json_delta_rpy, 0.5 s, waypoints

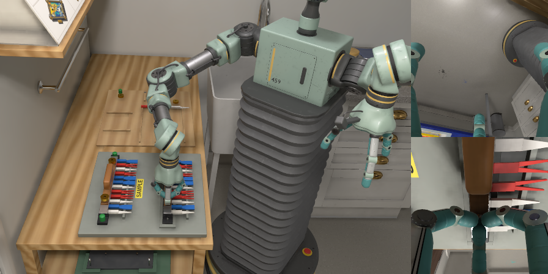R 566 -146 860, 0 0 -100, -16 99 0, 6, tips 0 -11 132, 10 6 132, -10 5 132. L 511 368 1259, 0 0 -100, 0 -100 0, 142, tips 0 82 147, 71 -41 147, -71 -41 147. Base. Camera 1352 494 1818, -69 -45 -57, -59 81 7

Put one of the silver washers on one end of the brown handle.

{"right": {"position": {"x": 0.5, "y": 0.3, "z": -5.8}, "grip": 0.03, "thumb": {"thumb_x": 0.0, "thumb_y": 0.0, "thumb_z": -0.5}, "index": {"index_x": 0.0, "index_y": -0.5, "index_z": -0.5}, "middle": {"middle_x": 0.0, "middle_y": -0.5, "middle_z": -0.5}}, "left": {"position": {"x": 0.0, "y": 0.1, "z": 0.0}}}
